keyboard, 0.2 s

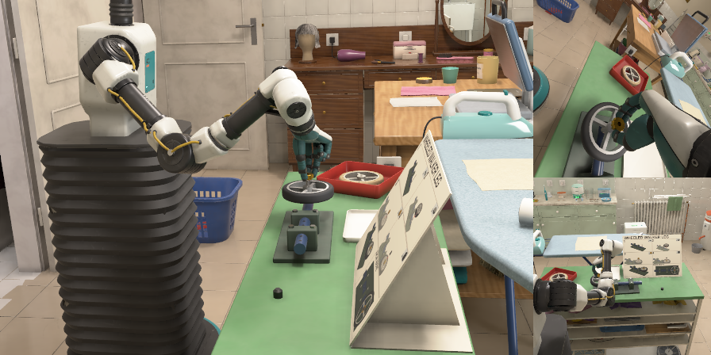R 79 463 1575, 1 100 0, 45 0 89, 21, tips 16 28 124, 23 65 125, 6 63 125, -10 43 56, -22 42 51. Base. Camera 588, -1 29 96, 100 4 0

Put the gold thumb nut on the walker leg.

> f8 x15
